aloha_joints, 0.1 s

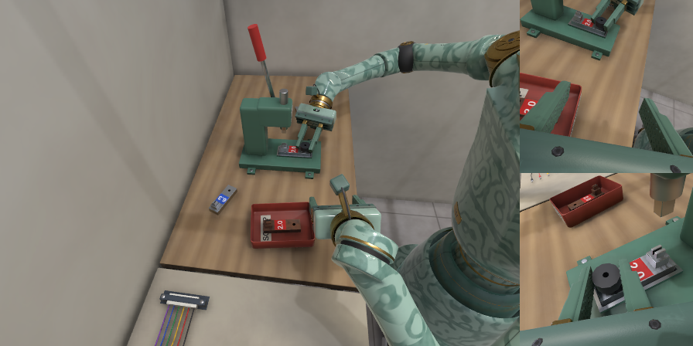R joints 69 51 -65 96 -72 50 -75, 568 -113 52, 18 88 -43, 98 -20 0, 29. L joints 40 39 -11 125 -122 98 -56, 475 136 133, 20 -82 -54, -97 -24 0, 80. Torso joints 203. Base. Camera 505 525 645, 21 -64 -74, -97 -24 -7
[0.699, 0.673, -0.195, 2.182, -2.126, 1.704, -0.982, 0.73, 1.203, 0.883, -1.137, 1.682, -1.264, 0.876, -1.315, 0.26, 0.203, 0.000, 0.000, 0.000]

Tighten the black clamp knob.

[0.699, 0.673, -0.195, 2.182, -2.127, 1.704, -0.982, 0.73, 1.192, 0.951, -1.181, 1.825, -1.394, 0.636, -0.977, 0.00, 0.203, 0.000, 0.000, 0.000]
